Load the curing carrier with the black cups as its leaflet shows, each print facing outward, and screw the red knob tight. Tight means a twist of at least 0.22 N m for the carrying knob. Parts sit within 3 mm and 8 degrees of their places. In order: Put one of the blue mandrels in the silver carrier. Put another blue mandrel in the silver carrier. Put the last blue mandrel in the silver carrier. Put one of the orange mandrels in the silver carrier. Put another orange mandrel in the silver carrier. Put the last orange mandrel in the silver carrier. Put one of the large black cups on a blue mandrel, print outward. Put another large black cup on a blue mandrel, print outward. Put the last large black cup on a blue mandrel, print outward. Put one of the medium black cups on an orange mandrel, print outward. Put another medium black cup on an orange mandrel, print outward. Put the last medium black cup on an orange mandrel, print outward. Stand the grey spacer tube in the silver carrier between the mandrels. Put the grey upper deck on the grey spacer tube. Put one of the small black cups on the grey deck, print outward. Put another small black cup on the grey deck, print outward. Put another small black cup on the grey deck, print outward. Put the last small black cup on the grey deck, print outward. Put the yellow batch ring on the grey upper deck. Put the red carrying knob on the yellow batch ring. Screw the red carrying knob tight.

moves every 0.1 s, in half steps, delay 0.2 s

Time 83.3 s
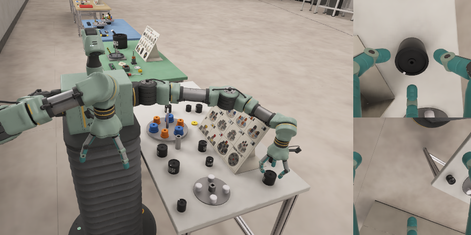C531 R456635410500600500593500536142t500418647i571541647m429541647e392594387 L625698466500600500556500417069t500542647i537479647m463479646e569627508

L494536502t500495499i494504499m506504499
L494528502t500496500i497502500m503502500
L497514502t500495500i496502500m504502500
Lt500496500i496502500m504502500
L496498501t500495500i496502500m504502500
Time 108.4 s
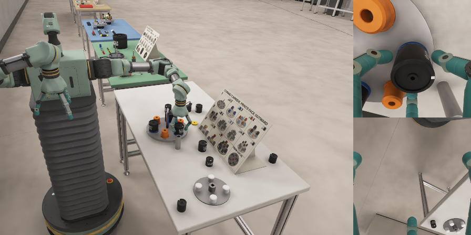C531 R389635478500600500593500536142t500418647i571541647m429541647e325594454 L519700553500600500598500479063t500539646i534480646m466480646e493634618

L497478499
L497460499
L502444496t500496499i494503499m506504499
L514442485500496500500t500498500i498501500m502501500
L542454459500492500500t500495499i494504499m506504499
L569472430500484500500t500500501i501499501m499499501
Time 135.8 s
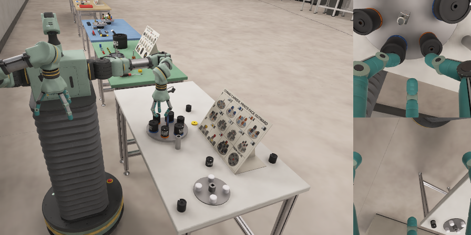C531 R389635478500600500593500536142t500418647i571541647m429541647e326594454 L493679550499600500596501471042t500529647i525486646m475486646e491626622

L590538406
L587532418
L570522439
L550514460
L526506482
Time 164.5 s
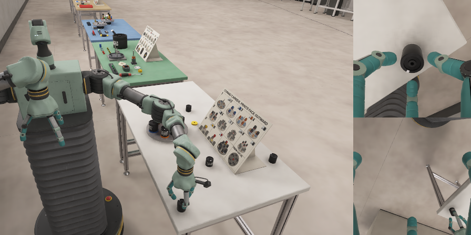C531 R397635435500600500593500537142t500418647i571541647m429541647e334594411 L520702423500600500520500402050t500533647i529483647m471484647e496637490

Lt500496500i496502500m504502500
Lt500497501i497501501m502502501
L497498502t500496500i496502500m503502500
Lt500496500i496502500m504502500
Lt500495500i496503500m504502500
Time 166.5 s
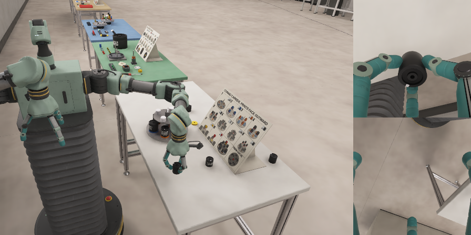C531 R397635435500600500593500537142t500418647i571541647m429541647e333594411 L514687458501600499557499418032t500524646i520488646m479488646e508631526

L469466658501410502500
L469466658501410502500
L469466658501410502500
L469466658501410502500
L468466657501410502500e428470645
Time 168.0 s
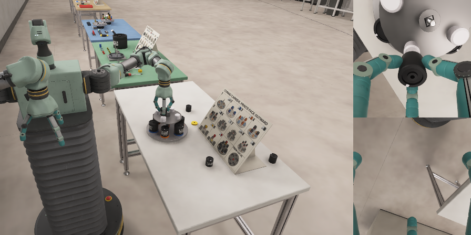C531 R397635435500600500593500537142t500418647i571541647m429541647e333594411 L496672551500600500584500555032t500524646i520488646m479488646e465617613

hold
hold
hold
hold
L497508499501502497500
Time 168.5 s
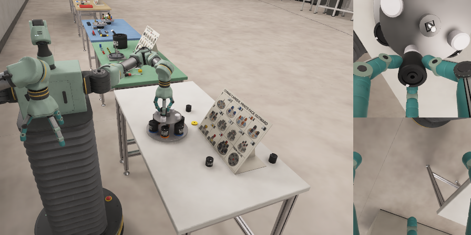C531 R397635435500600500593500537142t500418647i571541647m429541647e333594411 L496673552500600500583500555032t500524646i520488646m479488646e464617614

L497518499502504496500
L497518499
L497512499501502497500
L496516501
L497524502
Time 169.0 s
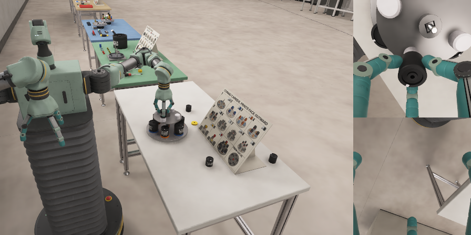C531 R397635435500600500593500537142t500418647i571541647m429541647e333594411 L496676552501600501584498554032t500524646i520488646m479488646e464618614

L497532502
L498532501t500488495i486508493m514508494
L498522501t500496498i495503498m505503498
Lt500501500i501500500m499500500
Lt500502500i502499500m498499500
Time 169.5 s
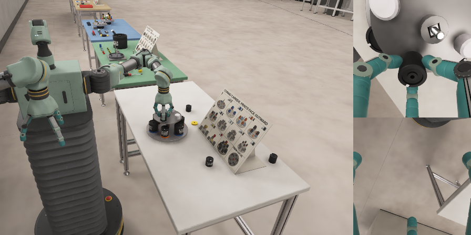C531 R397635435500600500593500537142t500418647i571541647m429541647e333594411 L496682552502600501584498554032t500524646i520488646m479488646e464620614

Lt500503500i503499500m498499500
Lt500503500i503498500m497498500
Lt500503500
Li502499500
Lt500502500i502499500
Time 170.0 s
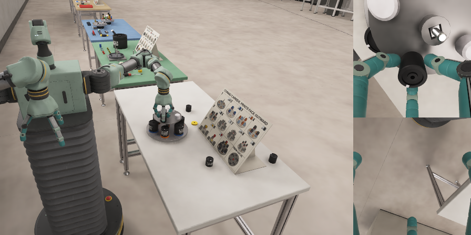C531 R397635435500600500593500537142t500418647i571541647m429541647e333594411 L496683552502600501584498553040t500528646i524486646m475486646e464621614

Lm499499500
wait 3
L497480499
L497460499t500503500i503499500m497499500
L499442498
L507436493498500501500e514478488
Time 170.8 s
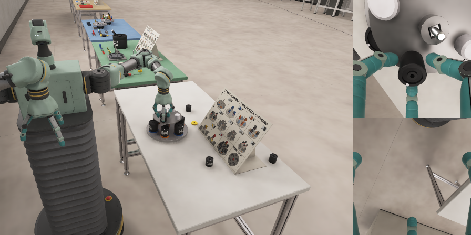C531 R397635435500600500593500537142t500418647i571541647m429541647e333594411 L496682552502600501584498554045t500531646i526485646m473485646e464621614

L532450468498502501500e546488468
L558472440499504503500
L586504413499508503500
L600532399499512503500
L609548390498516501500
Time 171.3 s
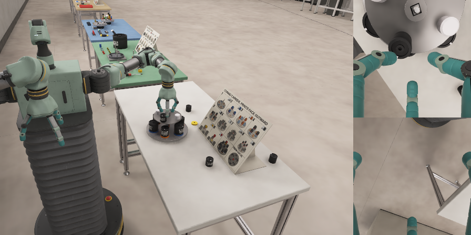C531 R397635435500600500593500537142t500418647i571541647m429541647e333594411 L503672545501600500585499552051t500533646i529484646m471484646e470617610

L609554390499518498500e601532383
L609554390498518497500
L609554390499518496500
L610554389501518497500
L610556389501518497500
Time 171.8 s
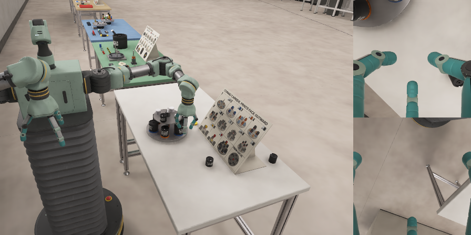C531 R397635435500600500593500537142t500418647i571541647m429541647e333594411 L528683521499600500591501542051t500533646i529484646m471484646e494621586

L606554393499514498500
L598548403498510497500
L577536425499506496500
L552524449
L526510475
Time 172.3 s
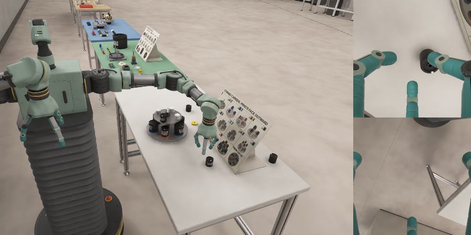C531 R397635435500600500593500537142t500418647i571541647m429541647e333594411 L551695497499600500595501531051t500533646i529484646m471484646e507628555

hold
hold
L498496501
hold
L497500499
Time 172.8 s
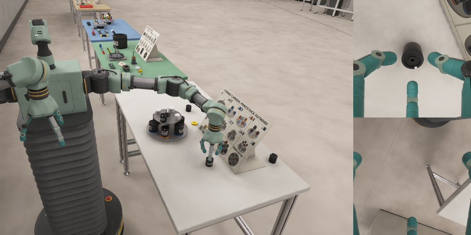C531 R397635435500600500593500537142t500418647i571541647m429541647e333594411 L557698492500600500595500531051t500533646i529484646m471484646e509631544

L497510499
L498522501
L498534501
L499542503t500498500i498501500m502501500
L497538502498500501500t500497499i495502499m505502499
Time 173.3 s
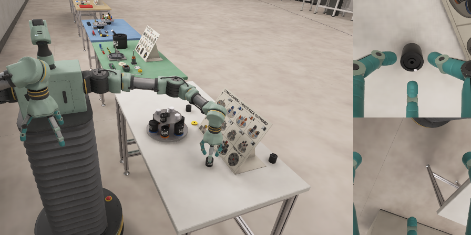C531 R397635435500600500593500537142t500418647i571541647m429541647e333594411 L557701492500600500595500530051t500533646i529484646m471484646e509632543

L497530502t500498500i498501500m502501500
Lt500496501i497502501m503502501
Lt500497501i497502501m503502501
Lt500496500
Lt500495500i495502500m505502500
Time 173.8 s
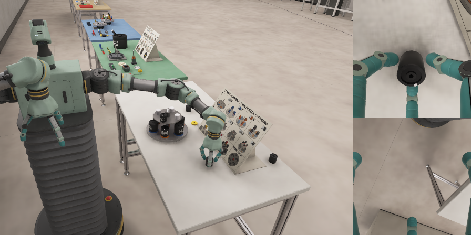C531 R397635435500600500593500537142t500418647i571541647m429541647e333594411 L557708492500600500595501530044t500530646i526485646m474485647e508635542

Lt500495500i495502500m505502500
L497498502t500495500i495503500m505503500
Lt500497499i496503498m504503498
Lt500492496i488507494m512507494
Lt500486493i481511489m519511489
L498494501t500484493i479512489m521512489
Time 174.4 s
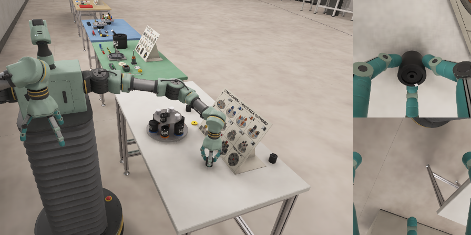C531 R397635435500600500593500537142t500418647i571541647m429541647e333594411 L557708492500600499595500530034t500525647i522488647m478488647e508635542

L497478499
L496460501i480511490m520511490
L496442501
L495434506
L484432523500498500500
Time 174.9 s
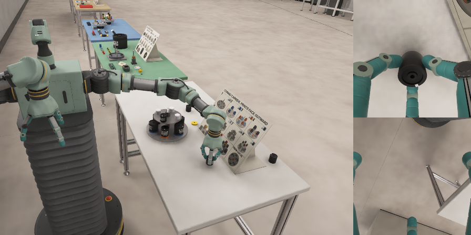C531 R397635435500600500593500537142t500418647i571541647m429541647e333594411 L557705492500600500595500530032t500524646i521488646m479488646e508634542

L470434548500492500500
L449436581500476500500
L434440609500460500500
L422442630500444500500e459470641
L416444639501432502500e446474643
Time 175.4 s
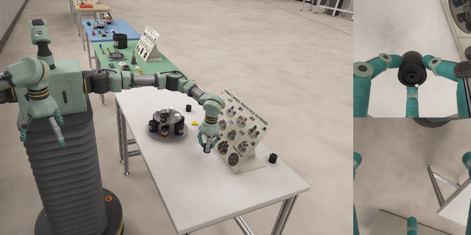C531 R397635435500600500593500537142t500418647i571541647m429541647e333594411 L552691501500600499592500538032t500524646i521488646m479488646e507628554

L414444640501424502500e434478636
L413446638499422503500e423484631
L413446638499422503500
L414448640499424503500
L418452635501436502500
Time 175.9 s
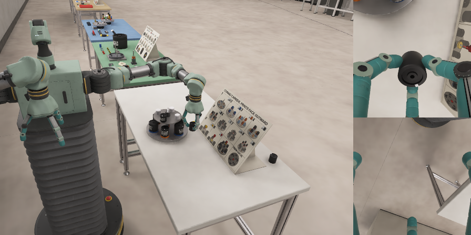C531 R397635435500600500593500537142t500418647i571541647m429541647e333594411 L534679531501600499560500580032t500524646i521488646m479488646e494622586

L423464624501452502500e402490590
L441484594501472502500e424498563
L460504562501486502500e448508541
L478510532
hold
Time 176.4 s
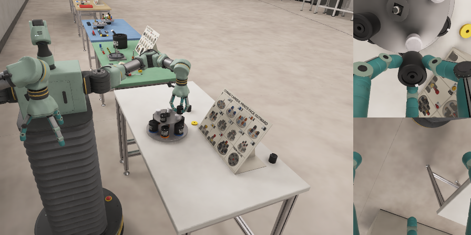C531 R397635435500600500593500537142t500418647i571541647m429541647e333594411 L518672557501600500525500597032t500524646i521488646m479488646e472620609

hold
hold
hold
hold
hold
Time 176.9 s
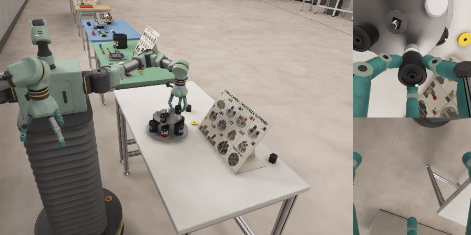C531 R397635435500600500593500537142t500418647i571541647m429541647e333594411 L516673560500600500524500597032t500524646i521488646m479488646e469620611

L497508502
L494516502500502500500
L494516502
L497512502
L498516501
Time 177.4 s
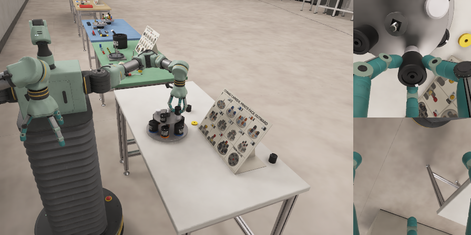C531 R397635435500600500593500537142t500418647i571541647m429541647e333594411 L516675560500600500525500597032t500524646i521488646m479488646e468621612

L498526501
L497532499
L496532501t500488495i485509493m515508493
L497520502t500496498i495503498m505503498
L497508502t500501500i501500500m499500500
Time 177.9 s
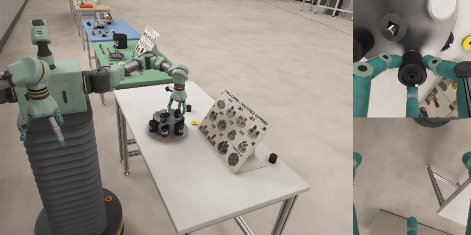C531 R397635435500600500593500537142t500418647i571541647m429541647e333594411 L516681560500600500525500597032t500524646i521488646m479488646e468623612

Lt500502500i502499500m498499500
Lt500503500i503498500m498498500
Lt500504500i503498500m497498500
hold
Li502498500
